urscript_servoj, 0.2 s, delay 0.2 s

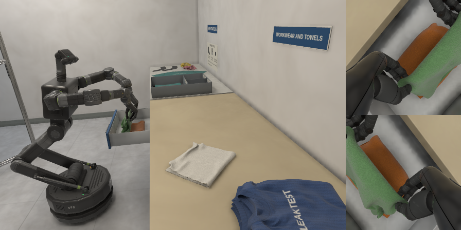R joints 112 33 -107 98 91 -62 49, 508 -78 803, -39 0 -92, 87 34 -37, 6, tips 14 33 125, 22 54 126, 4 54 125, -13 48 122, -27 49 110. L joints 108 37 -103 99 89 -65 46, 508 98 802, -39 0 -92, -86 35 37, 6, tips 17 -37 123, 21 -60 125, 5 -58 124, -13 -54 122, -27 -56 109. Torso joints 165. Base. Camera 682 -1712 1458, 9 92 -37, 99 -12 -6
servoj([1.9560, 0.5707, -1.8738, 1.7190, 1.5956, -1.0750, 0.8466]) # right
rq_move(239) # right
set_thumb([0.014, 0.033, 0.125]) # right
set_index([0.022, 0.054, 0.126]) # right
set_middle([0.004, 0.054, 0.125]) # right
set_ring([-0.013, 0.048, 0.122]) # right
set_little([-0.027, 0.049, 0.110]) # right
servoj([1.8923, 0.6388, -1.7904, 1.7348, 1.5602, -1.1270, 0.7954]) # left
rq_move(238) # left
set_thumb([0.017, -0.037, 0.123]) # left
set_index([0.021, -0.060, 0.125]) # left
set_middle([0.005, -0.058, 0.124]) # left
set_ring([-0.013, -0.054, 0.122]) # left
set_little([-0.027, -0.056, 0.109]) # left
set_torso([0.165])
set_base([0.000, 0.000, 0.0000])

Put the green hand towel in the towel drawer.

servoj([1.9383, 0.5470, -1.9002, 1.6611, 1.5559, -1.0203, 0.8216]) # right
rq_move(255) # right
set_thumb([0.017, 0.051, 0.118]) # right
set_index([0.020, 0.043, 0.122]) # right
set_middle([0.005, 0.048, 0.122]) # right
set_ring([-0.012, 0.047, 0.122]) # right
set_little([-0.027, 0.050, 0.110]) # right
servoj([1.8614, 0.6175, -1.7954, 1.6752, 1.5117, -1.0834, 0.7674]) # left
rq_move(255) # left
set_thumb([0.017, -0.050, 0.118]) # left
set_index([0.020, -0.052, 0.122]) # left
set_middle([0.004, -0.055, 0.123]) # left
set_torso([0.166])
